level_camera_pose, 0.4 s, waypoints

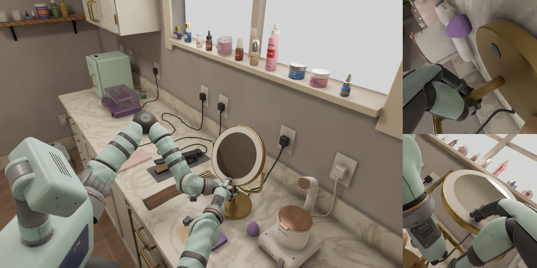R 75 659 676, 33 63 70, 27 -77 57, 81, tips 13 -10 103, 18 89 104, 5 91 104. L 129 740 777, 67 37 64, -69 1 72, 0, tips 14 -38 102, 18 -44 106, 4 -34 100. Camera 809, 0 52 85, 100 1 0
R519665419533563570527423557081t500500500i500500500m500500500 L532685444567537564431501572000t500500500i500500500m500500500

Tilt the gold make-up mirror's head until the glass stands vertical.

R524669424533564569528423558081m497498501 L532685444568537564431501573000t506465474i496531480m500504497
